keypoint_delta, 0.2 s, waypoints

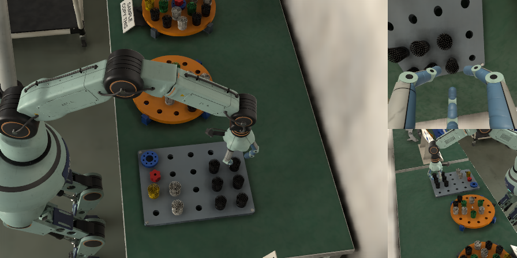R 173 1546 878, 1 100 1, 59 -1 81, 50, tips 0 -33 147, 29 17 147, -29 17 147. Base. Camera 1649, 2 85 53, 100 -3 0

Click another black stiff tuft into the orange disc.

R500508500497500495503500502t500501499i500500500m500500499 B500500500
